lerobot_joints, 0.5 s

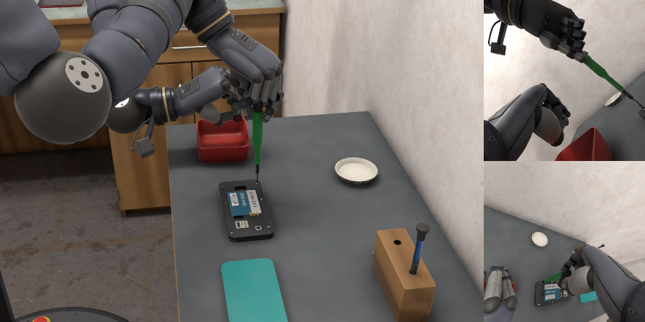R joints 42 19 -76 106 7 -101 87, 471 -37 1020, 0 -4 -100, 96 -28 2, 1, tips 15 37 124, 16 61 125, 7 45 63, -10 43 56, -22 42 51. L joints 16 18 -82 80 -79 -88 106, 464 77 961, 83 26 -49, -51 2 -86, 0, tips 21 -44 81, 17 -48 124, 6 -44 74, -10 -40 66, -23 -38 60. Torso joints 920. Base. Camera 509 -868 1489, -6 83 -56, 100 7 -1
{"right_j1.pos": 42.3, "right_j2.pos": 18.6, "right_j3.pos": -75.5, "right_j4.pos": 105.6, "right_j5.pos": 7.4, "right_j6.pos": -100.6, "right_j7.pos": 87.4, "right_grip.pos": 1, "right_thumb_x.pos": 15.4, "right_thumb_y.pos": 36.6, "right_thumb_z.pos": 124.3, "right_index_x.pos": 15.8, "right_index_y.pos": 61.1, "right_index_z.pos": 124.8, "right_middle_x.pos": 6.7, "right_middle_y.pos": 44.7, "right_middle_z.pos": 63.1, "right_ring_x.pos": -9.8, "right_ring_y.pos": 43.1, "right_ring_z.pos": 56.1, "right_little_x.pos": -21.8, "right_little_y.pos": 41.5, "right_little_z.pos": 50.9, "left_j1.pos": 15.8, "left_j2.pos": 17.6, "left_j3.pos": -81.6, "left_j4.pos": 80.0, "left_j5.pos": -78.8, "left_j6.pos": -87.9, "left_j7.pos": 105.8, "left_grip.pos": 0, "left_thumb_x.pos": 21.1, "left_thumb_y.pos": -44.0, "left_thumb_z.pos": 80.6, "left_index_x.pos": 17.2, "left_index_y.pos": -47.9, "left_index_z.pos": 124.4, "left_middle_x.pos": 6.1, "left_middle_y.pos": -43.7, "left_middle_z.pos": 74.1, "left_ring_x.pos": -10.2, "left_ring_y.pos": -40.4, "left_ring_z.pos": 66.4, "left_little_x.pos": -22.6, "left_little_y.pos": -38.3, "left_little_z.pos": 60.1, "t1.pos": 919.6, "forward.pos": 0.0, "left.pos": 0.0, "turn_left.pos": 0.0}

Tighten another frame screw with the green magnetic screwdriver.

{"right_j1.pos": 42.6, "right_j2.pos": 19.0, "right_j3.pos": -75.4, "right_j4.pos": 106.7, "right_j5.pos": 8.0, "right_j6.pos": -100.9, "right_j7.pos": 86.4, "right_grip.pos": 0, "right_thumb_x.pos": 18.5, "right_thumb_y.pos": 55.4, "right_thumb_z.pos": 117.2, "right_index_x.pos": 18.5, "right_index_y.pos": 43.5, "right_index_z.pos": 118.2, "right_middle_x.pos": 6.7, "right_middle_y.pos": 44.8, "right_middle_z.pos": 63.1, "right_ring_x.pos": -10.0, "right_ring_y.pos": 42.4, "right_ring_z.pos": 55.7, "right_little_x.pos": -21.2, "right_little_y.pos": 40.8, "right_little_z.pos": 51.5, "left_j1.pos": 15.7, "left_j2.pos": 17.7, "left_j3.pos": -81.7, "left_j4.pos": 80.0, "left_j5.pos": -78.9, "left_j6.pos": -87.9, "left_j7.pos": 105.8, "left_grip.pos": 0, "left_thumb_x.pos": 21.1, "left_thumb_y.pos": -43.9, "left_thumb_z.pos": 80.6, "left_index_x.pos": 16.8, "left_index_y.pos": -47.8, "left_index_z.pos": 125.0, "left_middle_x.pos": 5.9, "left_middle_y.pos": -43.9, "left_middle_z.pos": 74.8, "left_ring_x.pos": -9.9, "left_ring_y.pos": -40.3, "left_ring_z.pos": 66.1, "left_little_x.pos": -22.6, "left_little_y.pos": -38.4, "left_little_z.pos": 60.0, "t1.pos": 919.5, "forward.pos": 0.2, "left.pos": -0.1, "turn_left.pos": 0.0}
